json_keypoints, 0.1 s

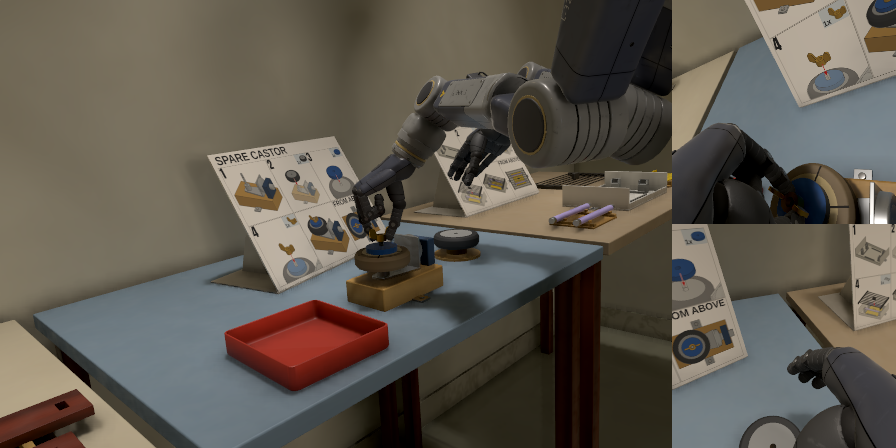R 469 -379 971, 43 27 -86, 52 -85 0, 96, tips 15 -18 120, 21 111 121, 4 112 122, -13 113 118, -28 110 98. L 518 -99 918, 0 0 -100, -94 -34 0, 5, tips 15 -32 123, 17 -59 126, 6 -45 63, -10 -41 57, -22 -42 51. Base. Camera 99 711 1130, 52 -83 -20, -85 -51 -9
{"right": {"points": [416.4, -411.6, 1074.5, 438.2, -329.6, 971.6, 499.0, -428.4, 971.2], "thumb": [15.0, -17.8, 120.1], "index": [21.0, 111.4, 121.1], "middle": [3.9, 112.3, 122.2], "ring": [-12.5, 112.6, 117.9], "little": [-28.0, 109.7, 98.3]}, "left": {"points": [518.2, -99.0, 1038.2, 506.4, -102.9, 918.2, 530.2, -94.3, 918.2], "thumb": [15.2, -31.8, 123.5], "index": [16.5, -59.1, 125.6], "middle": [6.3, -45.0, 63.3], "ring": [-10.3, -41.1, 57.0], "little": [-21.7, -41.8, 51.3]}, "base": [0.0, 0.0, 0.000]}

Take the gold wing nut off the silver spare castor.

{"right": {"points": [416.3, -411.0, 1074.8, 438.1, -329.1, 971.9, 498.9, -427.9, 971.5], "thumb": [15.0, -17.9, 120.1], "index": [20.9, 111.7, 121.7], "middle": [3.9, 112.2, 122.9], "ring": [-12.6, 112.5, 117.9]}, "left": {"points": [518.1, -99.3, 1040.0, 508.7, -102.6, 920.0, 527.4, -95.7, 920.0], "thumb": [17.0, -43.4, 119.9], "index": [18.6, -44.3, 119.8], "middle": [6.3, -45.0, 63.2], "ring": [-10.1, -42.0, 56.0], "little": [-21.1, -41.0, 51.9]}, "base": [-0.1, 0.0, 0.000]}
